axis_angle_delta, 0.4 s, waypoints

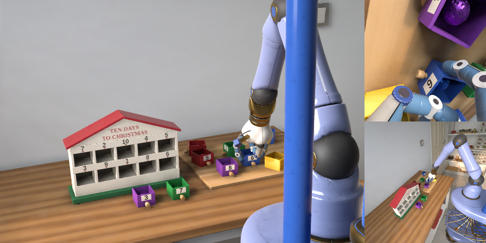R 537 -47 37, 36 -4 -93, 93 -9 36, 49, tips 0 29 102, 31 16 148, -31 16 149. Base. Camera -856 625 683, 90 -29 -32, -32 -95 -5

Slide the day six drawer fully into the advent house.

position: -0.4 0.7 4.1; rotation: 0.17 0.98 0.14 0.2; gripper: 3.4; thumb: 0.0 0.0 0.1; index: -1.0 -0.3 -0.2; middle: 1.0 -0.2 -0.2
base: 0.0 0.0 0.0
